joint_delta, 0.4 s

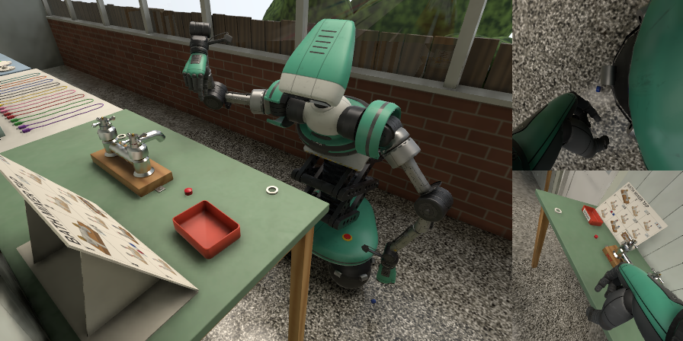R joints 111 67 -19 106 101 -116 10, 465 -322 995, -1 0 -100, 85 53 -1, 18, tips 15 24 124, 15 70 125, 6 44 74, -10 40 66, -21 39 59. L joints 33 52 -98 73 16 -22 91, 78 336 154, -70 -9 -71, -69 -18 70, 16, tips 15 -25 125, 15 -68 125, 6 -43 74, -10 -40 66, -22 -39 60. Torso joints 17. Base. Camera 1121 524 1380, -61 -56 -56, -66 75 -4

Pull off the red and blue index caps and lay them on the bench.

R499500500500500500500499i500500500m500500500r500500500l500500500 L498500502502497498501503t500501500i501495501m500499503r500500499l500500500 B500500500
